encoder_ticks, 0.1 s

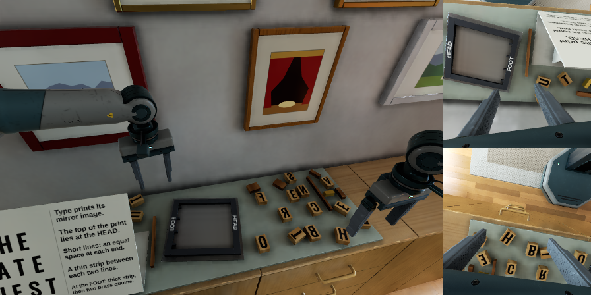R joints 13 98 -25 131 -93 76 -144, 388 -488 200, 0 0 -100, -5 100 0, 122. L joints 101 25 -103 100 -86 81 -93, 630 86 248, 6 4 -100, -21 98 3, 69. Torso joints 894. Base. Camera 165 -20 718, 77 -16 -62, -20 -98 0
2201,3160,1764,3541,995,2912,413,122,3199,2328,880,3190,1067,2975,985,69,894,0,0,2048

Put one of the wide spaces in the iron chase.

2283,2938,1784,3501,901,3121,432,122,3163,2344,854,3162,1021,2943,977,69,895,0,0,2048
